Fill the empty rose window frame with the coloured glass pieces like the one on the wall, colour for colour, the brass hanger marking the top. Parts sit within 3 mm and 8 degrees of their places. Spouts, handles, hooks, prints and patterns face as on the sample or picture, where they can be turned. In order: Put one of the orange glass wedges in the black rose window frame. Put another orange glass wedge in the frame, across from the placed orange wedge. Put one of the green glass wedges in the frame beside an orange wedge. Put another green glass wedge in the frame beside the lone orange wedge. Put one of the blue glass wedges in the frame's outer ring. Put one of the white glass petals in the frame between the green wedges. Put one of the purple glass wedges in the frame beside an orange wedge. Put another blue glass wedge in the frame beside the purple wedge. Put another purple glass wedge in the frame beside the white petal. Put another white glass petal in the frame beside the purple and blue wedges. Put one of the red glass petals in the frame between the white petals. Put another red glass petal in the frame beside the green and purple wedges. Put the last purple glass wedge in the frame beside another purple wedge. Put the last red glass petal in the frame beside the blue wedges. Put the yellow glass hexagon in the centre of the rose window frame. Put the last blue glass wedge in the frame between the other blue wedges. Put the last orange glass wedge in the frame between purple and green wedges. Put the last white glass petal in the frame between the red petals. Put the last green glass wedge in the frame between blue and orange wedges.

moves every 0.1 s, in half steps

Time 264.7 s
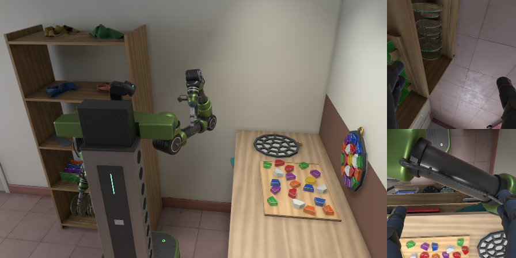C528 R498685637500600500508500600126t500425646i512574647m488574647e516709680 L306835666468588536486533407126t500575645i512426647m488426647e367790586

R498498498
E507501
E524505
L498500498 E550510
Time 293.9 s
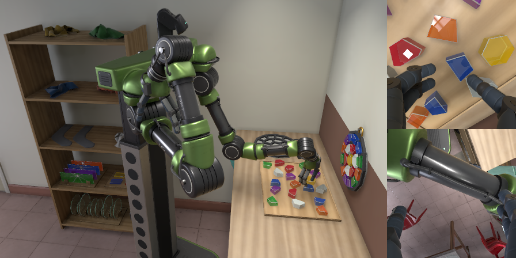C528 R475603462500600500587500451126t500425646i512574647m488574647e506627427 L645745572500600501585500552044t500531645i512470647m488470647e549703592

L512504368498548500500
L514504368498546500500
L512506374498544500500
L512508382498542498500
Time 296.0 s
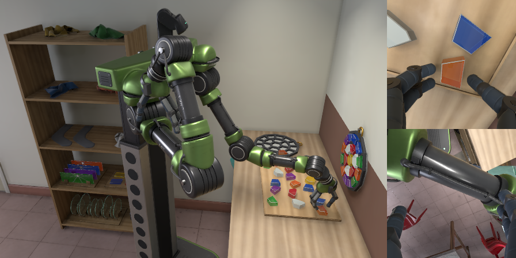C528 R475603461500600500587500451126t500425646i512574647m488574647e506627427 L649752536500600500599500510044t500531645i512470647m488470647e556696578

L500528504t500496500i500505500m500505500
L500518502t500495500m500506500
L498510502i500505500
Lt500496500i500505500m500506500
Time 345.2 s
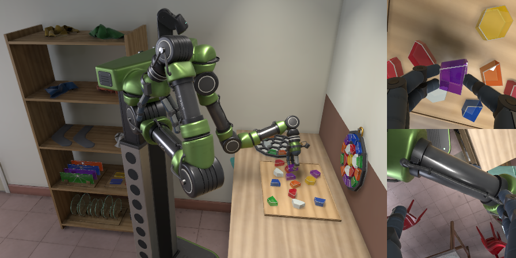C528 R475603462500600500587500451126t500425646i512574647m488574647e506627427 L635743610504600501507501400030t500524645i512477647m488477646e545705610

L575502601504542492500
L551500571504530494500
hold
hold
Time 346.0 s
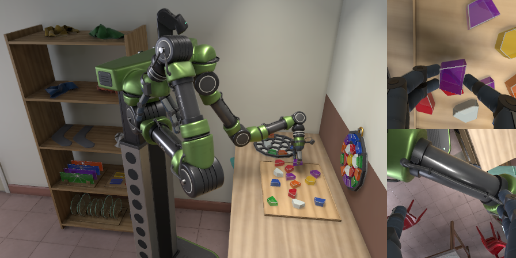C528 R475603462500600500587500451126t500425646i512574647m488574647e506627427 L644744622508600502489503401030t500524645i512477647m488477646e558699616

L547502579504530494500
L557502607506542494500
L556502615506546492500
L541498613506546492500
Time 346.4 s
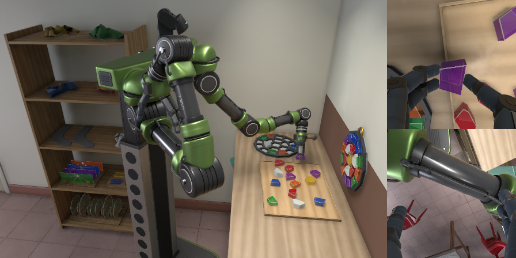C528 R475602462500600500587500451126t500425646i512574647m488574647e506627427 L654745640513599503465507406030t500524645i512477647m488477646e570689624

L529496610506546492500
L513494602506546494500
L501494594508546494500
L489492584508546496500
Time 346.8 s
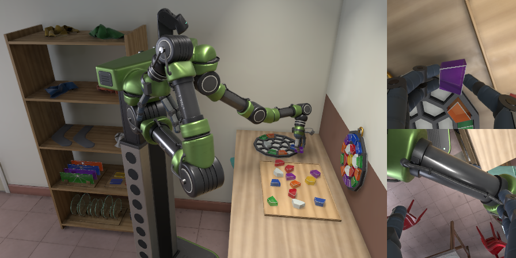C528 R475602462500600500587500451126t500425646i512574647m488574647e506627427 L657744659517598502441512420030t500524645i512477647m488477646e579675635

L483492578508546498500
L479492570508546500500
L475492564508546500500
L473492558508546500500
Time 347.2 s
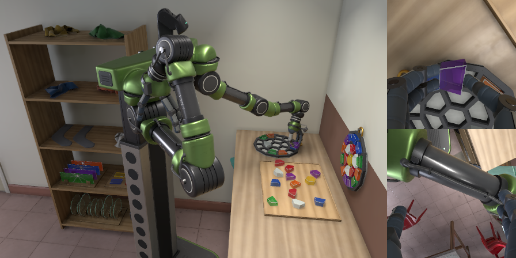C528 R475602462500600500587500451126t500425646i512574647m488574647e506627427 L653744671518598501421515441030t500524645i512477647m488477646e583666641

L471492554506546500500
L471490548506546500500
L471492544506546502500
L473492542508546502500
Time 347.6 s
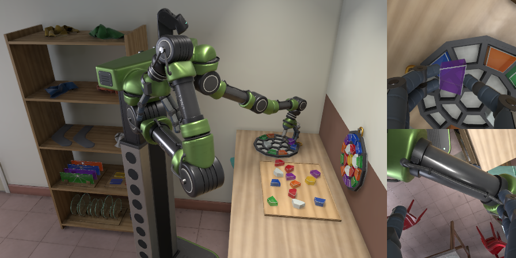C528 R475602462500600500587500451126t500425646i512574647m488574647e506627427 L649743680518598499407517467030t500524645i512477647m488477646e582664645

L475492542506546502500
L475492540506548502500
L477494540506546504500
L478496538506546502500
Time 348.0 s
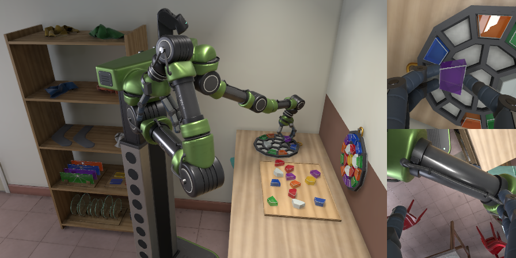C528 R475602462500600500587500451126t500425646i512574647m488574647e506627427 L645742688516599498401516495030t500524645i512477647m488477646e581664646

L482496538506546502500
L484496536506546502500
L486496534506546502500
L488496534506546502500
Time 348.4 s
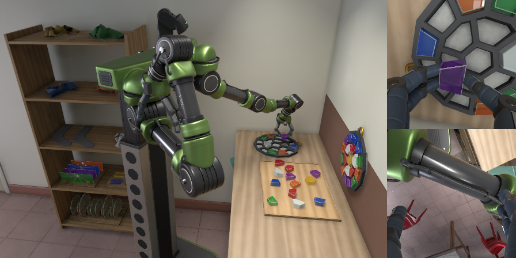C528 R475602462500600500587500451126t500425646i512574647m488574647e506627427 L643742695514599496404514524030t500524645i512477647m488477646e581664648

L490498534506546502500
L490498534506546502500
L492498532506546500500
L492498532504546500500
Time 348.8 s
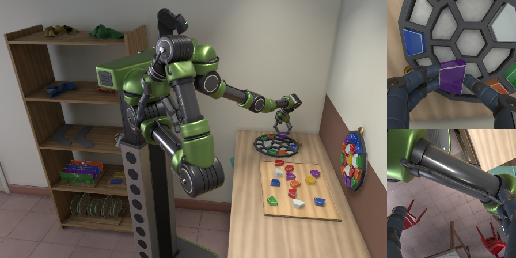C528 R475602462500600500587500451126t500425646i512574647m488574647e506627427 L642742701512599496415512551030t500524645i512477647m488477646e579665648

L494500530504546500500
L496498530506546500500
L496498528506548500500
L498498528506548500500
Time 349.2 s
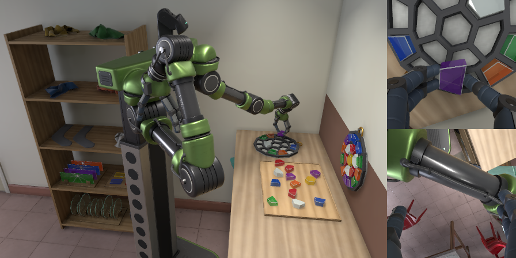C528 R475602462500600500587500451126t500425646i512574647m488574647e506627427 L641743706510599495433510574030t500524645i512477647m488477646e577667649

L496498526506546500500
L498498526506546500500
L498496526504546500500
L498496524504546498500
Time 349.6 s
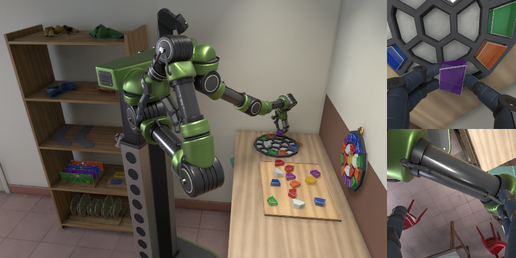C528 R475602462500600500587500451126t500425646i512574647m488574647e506627427 L641743711508600495457508590030t500524645i512477647m488477646e575670649

L498498522504546498500
L500498520506546498500
L500498520506546498500
L500498518506546498500
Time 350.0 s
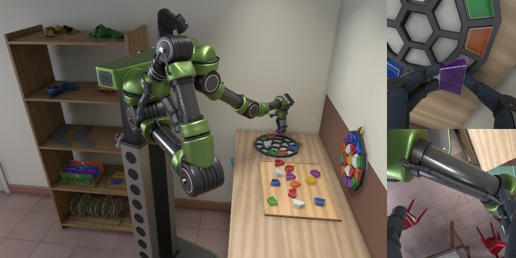C528 R475602462500600500587500451126t500425646i512574647m488574647e506627427 L642743715507600496485506599030t500524645i512477647m488477646e572674649

L500498518504546500500
L500500516504546500500
L500504514504546498500
L498508512506546498500
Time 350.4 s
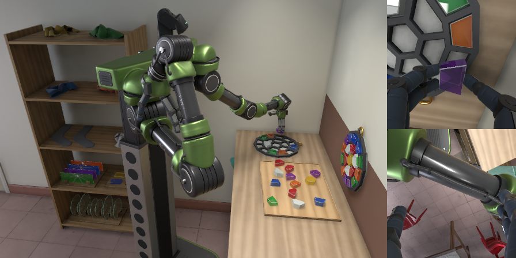C528 R475602462500600500587500451126t500425646i512574647m488574647e506627427 L642744718506600496514503599030t500524645i512477647m488477646e569676650

L498512510506546498500
L498516508504542498500
L498520506504536498500
L498514502502524498500
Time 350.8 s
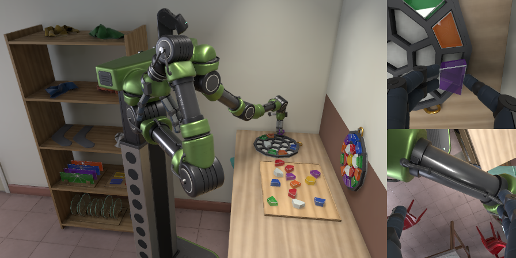C528 R475602462500600500587500451126t500425646i512574647m488574647e506627427 L642747719506600497538500592030t500524645i512477647m488477646e567678650

L498506500
hold
hold
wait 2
L496496498
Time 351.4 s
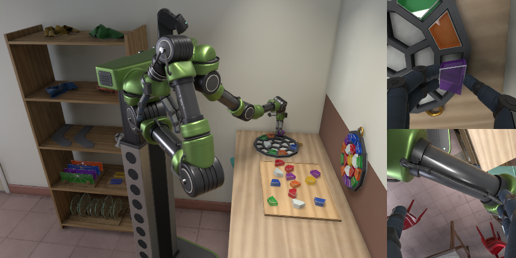C528 R475602462500600500587500451126t500425646i512574647m488574647e506627427 L642748719506600497541500591030t500524645i512477647m488477646e566678650

L496494496
hold
L496496498
hold
hold
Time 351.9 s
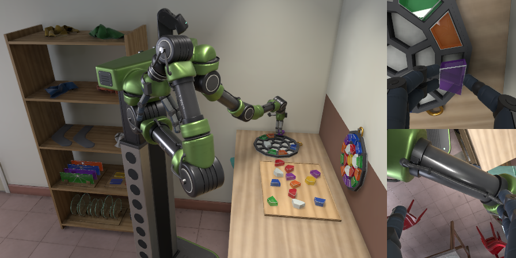C528 R475602462500600500587500451126t500425646i512574647m488574647e506627427 L642748719506600497541500591030t500524645i512477647m488477646e566679650

Lt500492498i500508497
L496502500
L496516500
L496528500
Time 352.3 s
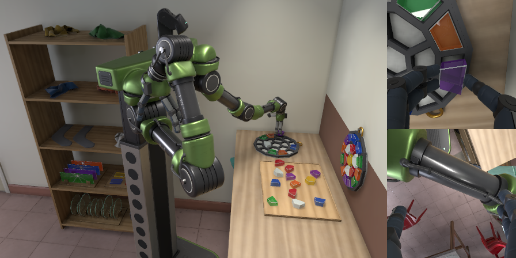C528 R475602462500600500587500451126t500425646i512574647m488574647e506627427 L642750719506600497541500591030t500524645i512477646m488477646e566679650

L498532500
L498528500t500495499i500504499m500504499
L498518498t500499500i500501500m500501500
L498510498t500501500i500499500m500499500
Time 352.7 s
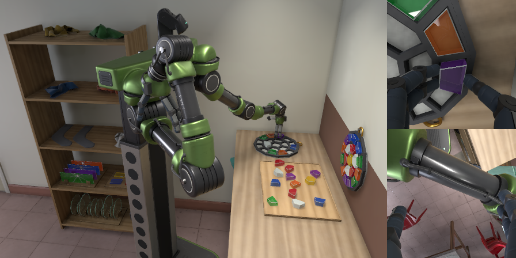C528 R475602462500600500587500451126t500425646i512574647m488574647e506627427 L642755719506600497541500591032t500525645i512477646m488477647e567677651

Lt500503500i500497500m500497500
Lt500504500i500496500m500496500
hold
Lm500497500
Li500498500
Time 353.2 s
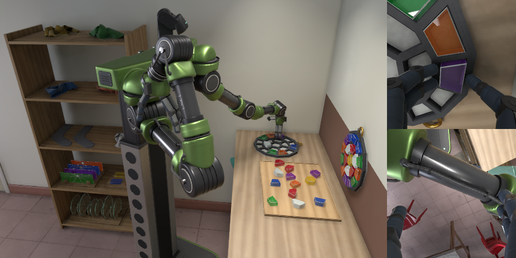C528 R475602462500600500587500451126t500425646i512574647m488574647e506627427 L642755719506600497541500591039t500529645i512473646m488472647e567677651

L496488500
L496466500
L498452486t500502500i500498500m500498500
L499454460
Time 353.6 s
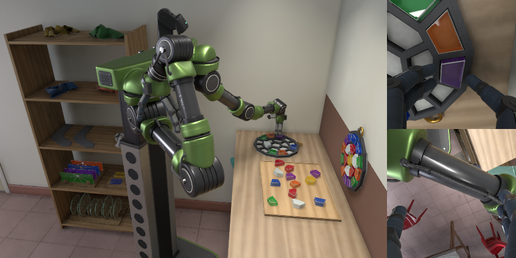C528 R475602462500600500587500451126t500425646i512574647m488574647e506627427 L642751719506600497541500591041t500530645i512471646m488471647e566679650

L501466428
L503476400500500502500
L504482382
L506486370
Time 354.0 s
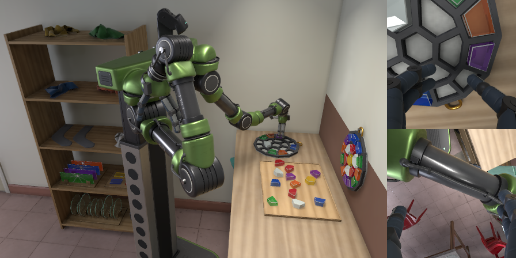C528 R475602462500600500587500451126t500425646i512574647m488574647e506627427 L643746703506600498541500591044t500531645i512470646m488470647e562689639

L506490366
L506492364500500502500
L504494366
L504496366
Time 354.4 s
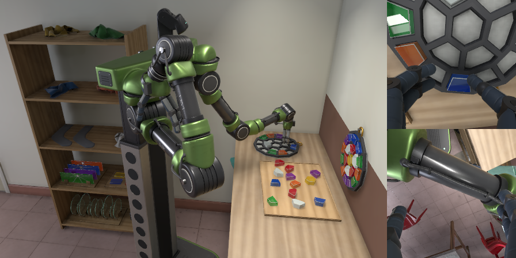C528 R475602462500600500587500451126t500425646i512574647m488574647e506627427 L644745679505600498541500591044t500531645i512470646m488470647e557697626

L506498366500500502500
L506498364
L506498366500498502500
L506498366
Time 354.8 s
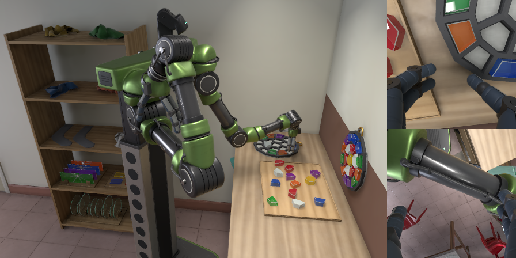C528 R475602462500600500587500451126t500425646i512574647m488574647e506627427 L645745655504600499540499592044t500531645i512470646m488470647e554701616

L506498366498498502500
L506500366
L506500366500500504500
L506500366
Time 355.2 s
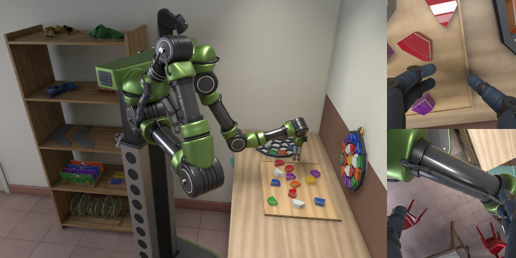C528 R475602462500600500587500451126t500425646i512574647m488574647e506627427 L647745631503600499539500592044t500531645i512470646m488470647e553702608

L506498366
L506500366
L506500366500498502500
L506502366
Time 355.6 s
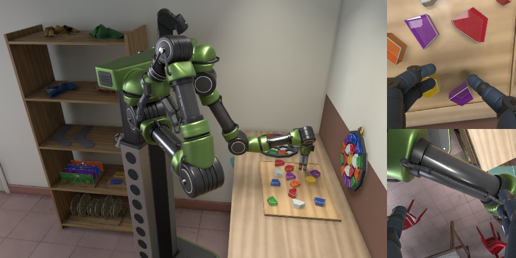C528 R475603462500600500587500451126t500425646i512574647m488574647e506627427 L648745606502600500539500592044t500531645i512470646m488470647e555701599

L506500366
L506502366500500502500
L506502368
L506504368
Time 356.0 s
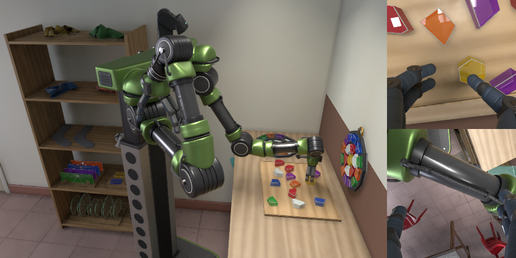C528 R475603462500600500587500451126t500425646i512574647m488574647e506627427 L650745582501600500539499592044t500531645i512470646m488470647e559698590

L506504370
L504506374
L505508386498498502500
L503510406
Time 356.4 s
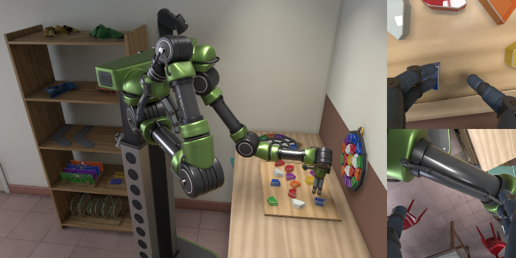C528 R475603461500600500587500451126t500425646i512574647m488574647e506627427 L651747559500600500538500592044t500531645i512470646m488470647e565691579

L501508434
L500504466500500500500
hold
hold
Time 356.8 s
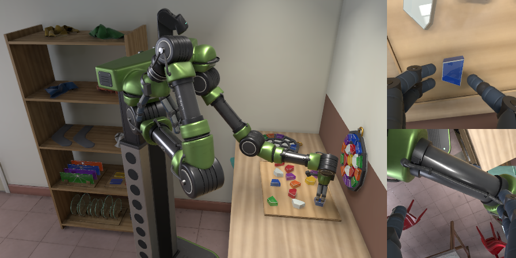C528 R475603461500600500587500451126t500425646i512574647m488574647e506627427 L651748550500600500538500593044t500531645i512470646m488470647e568687574

hold
hold
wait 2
L500500504
hold
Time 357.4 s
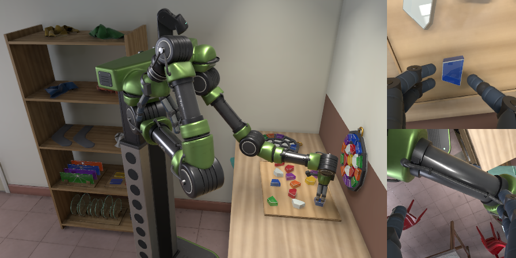C528 R475603461500600500587500451126t500425646i512574647m488574647e506627427 L651748551500600500538500593044t500531645i512470646m488470647e568687574

L500500504
hold
hold
L500514502
L502528502
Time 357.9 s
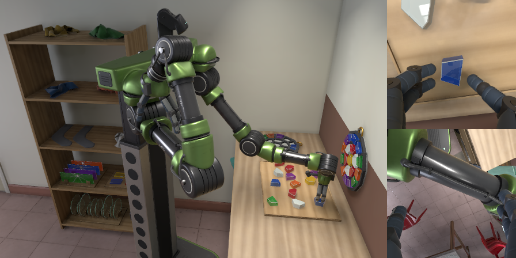C528 R475603461500600500587500451126t500425646i512574647m488574647e506627427 L652749551500600500538500593044t500531645i512470646m488470647e568687574

L502534502
L500528502t500496500i500504500m500504500
L498518502t500495500i500505500m500505500
L498510502t500495500m500505500
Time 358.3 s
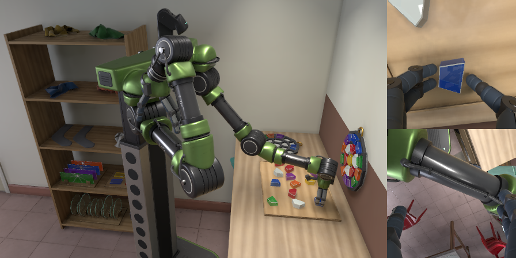C528 R475603461500600500587500451126t500425646i512574647m488574647e506627427 L652754551500600500538500593039t500528645i512473646m488472647e569686574

L498504502t500495500i500505500m500505500
Lt500495500i500505500m500505500
Lt500495500i500505500m500505500
Lt500498499i500501499m500502499
Lt500494498i500504499m500504499
L498498502t500490497i500506498m500507498
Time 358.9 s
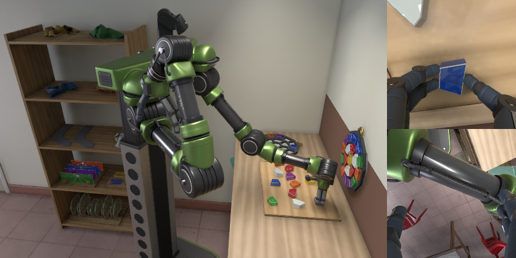C528 R475603461500600500587500451126t500425646i512574647m488574647e506627427 L652755551500600500538500593031t500525645i512476646m488476647e569686574

L498488502t500490497i500507498
L498476502t500490497i500508498m500508498
L498458502
L498450502
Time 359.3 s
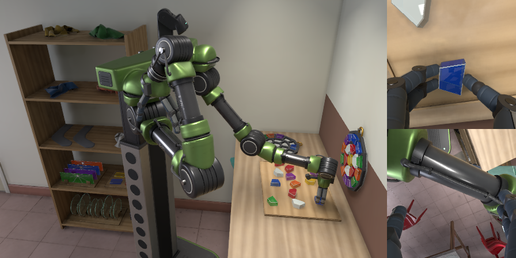C528 R475603461500600500587500451126t500425646i512574647m488574647e506627427 L652752551500600500538500593030t500523645i512476646m488476647e569687574

L498460502
L498478502
hold
hold
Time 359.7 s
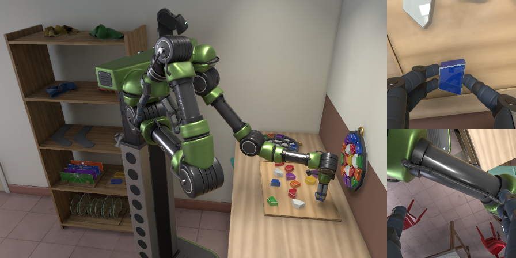C528 R475603461500600500587500451126t500425646i512574647m488574647e506627427 L652747551500600500538500593030t500523645i512476646m488476647e568687574

hold
R498496502 L500494502
R498484504e504490502 L500484502e506480498
R498470504e504474502 L498468502e504464498
R496452504e504458502 L498452502e504450498
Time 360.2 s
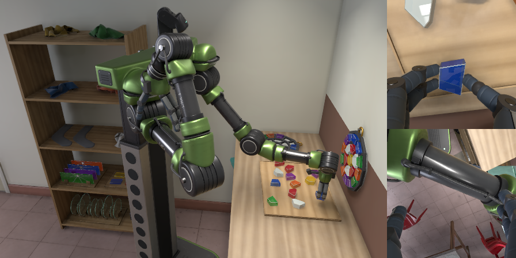C528 R475600461500600500587500451126t500425646i512574647m488574647e506624427 L652745551500600500538500593030t500523645i512476646m488476647e568685574

R496440504e504446502 L498438502e504446498
R496438502e504444502 L498438502e504446498
R498444502e504450502 L498442502e504446498
R498448502e504452504 L498446502e504446498
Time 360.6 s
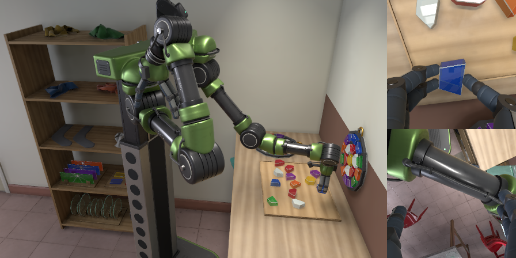C528 R475590462500600500587500451126t500425646i512574647m488574647e506614427 L652734551500600500538500593030t500523645i512476646m488476647e568676574

R498450502e504454504 L498448500e504446498
R498452502e504456504 L498450502e504446498
R498450504e504454504 L498448502e504446498
R498450504e506454504 L498448502e504446498
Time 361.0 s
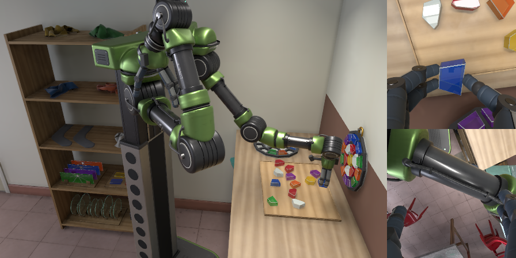C528 R475581461500600500587500451126t500425646i512574647m488574647e506605427 L652725551500600500538500593030t500523645i512476646m488476647e568667574

R498450504e506454504 L498448502e504446498
R498456502e504462504 L498456502e504446498
R498470502e504476504 L498470502e506452498
hold
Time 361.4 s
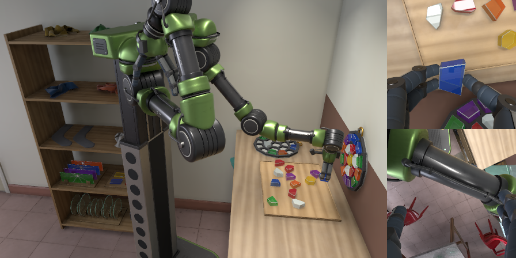C528 R475573461500600500587500451126t500425646i512574647m488574647e506597427 L652718551500600500538500593030t500523645i512476646m488476647e568658574

hold
hold
hold
hold
